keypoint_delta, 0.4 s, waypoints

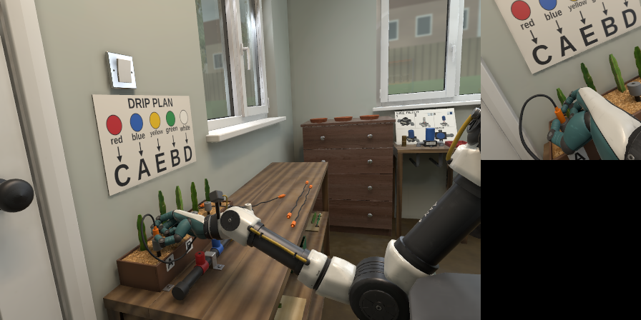R -240 299 653, -86 35 -38, -49 -30 82, 9, tips 25 30 106, 18 64 108, 6 45 64, -10 43 57, -22 42 51. Base. Camera 409, -1 18 98, 100 8 0

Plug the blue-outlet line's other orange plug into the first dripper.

R506495502502502497498499504t493496500i499503500m500499510r500498505l501497508 B500500500
